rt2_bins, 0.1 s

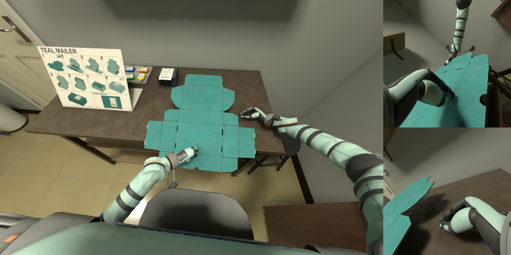R 576 -208 21, -7 93 -37, 100 8 -1, 0, tips 12 35 104, 18 42 105, 4 41 105. L 341 17 0, 35 -40 -85, -56 63 -53, 0, tips 10 -40 101, 16 -37 103, 4 -43 105. Base. Head 6 50. Camera 130 7 558, 54 7 -84, 10 -99 -1

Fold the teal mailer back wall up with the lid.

0 128 128 128 128 128 128 255 128 128 128 128 128 128 128 128 128 128 128 128 128 128 128 254 128 130 130 129 126 129 128 127 129 128 128 128 128 128
